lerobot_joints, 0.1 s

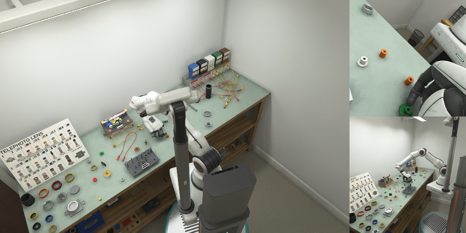R joints -26 48 80 -40 107 138, 539 181 822, 0 0 -100, -81 -59 0, 10, tips 25 44 154, 26 86 157, 9 63 91, -14 60 81, -31 59 74. Torso joints 513. Base. Camera -545 270 2110, 68 -14 -72, -27 -96 -7
{"j1.pos": -25.7, "j2.pos": 48.4, "j3.pos": 80.0, "j4.pos": -40.1, "j5.pos": 106.8, "j6.pos": 137.9, "grip.pos": 7, "thumb_x.pos": 24.7, "thumb_y.pos": 43.6, "thumb_z.pos": 154.4, "index_x.pos": 25.6, "index_y.pos": 86.2, "index_z.pos": 156.7, "middle_x.pos": 8.7, "middle_y.pos": 63.1, "middle_z.pos": 91.3, "ring_x.pos": -13.9, "ring_y.pos": 60.3, "ring_z.pos": 81.3, "little_x.pos": -30.9, "little_y.pos": 58.8, "little_z.pos": 74.3, "t1.pos": 513.0, "forward.pos": 0.0, "left.pos": 0.0, "turn_left.pos": 0.0}

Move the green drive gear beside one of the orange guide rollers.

{"j1.pos": -25.7, "j2.pos": 48.7, "j3.pos": 80.0, "j4.pos": -40.0, "j5.pos": 106.5, "j6.pos": 138.1, "grip.pos": 0, "thumb_x.pos": 25.2, "thumb_y.pos": 47.5, "thumb_z.pos": 152.8, "index_x.pos": 26.2, "index_y.pos": 82.4, "index_z.pos": 155.2, "middle_x.pos": 8.7, "middle_y.pos": 62.8, "middle_z.pos": 92.1, "ring_x.pos": -14.1, "ring_y.pos": 59.8, "ring_z.pos": 81.2, "little_x.pos": -30.2, "little_y.pos": 58.3, "little_z.pos": 74.9, "t1.pos": 513.0, "forward.pos": 0.0, "left.pos": -0.1, "turn_left.pos": 0.0}
